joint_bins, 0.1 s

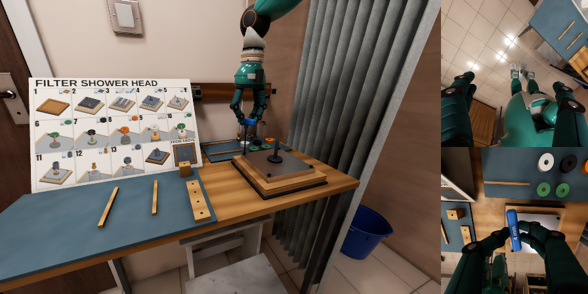R joints -21 131 6 99 129 -55 121, 392 -485 152, 1 2 -100, -46 -89 -2, 10, tips 0 -14 145, 12 13 146, -12 15 146. L joints 122 78 -66 115 -53 101 -16, 342 184 389, 0 -7 -100, 4 -100 7, 126, tips 0 75 145, 12 -74 147, -12 -74 147. Torso joints 465. Base. Head -52 22. Camera 165 -73 251, 58 -73 -37, -78 -62 0

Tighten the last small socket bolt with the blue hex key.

130 135 119 129 138 134 158 0 128 128 128 128 128 128 128 128 128 128 128 128 128 128 128 128 255 128 128 128 128 128 128 128 128 128 128 128 128 128 128 128
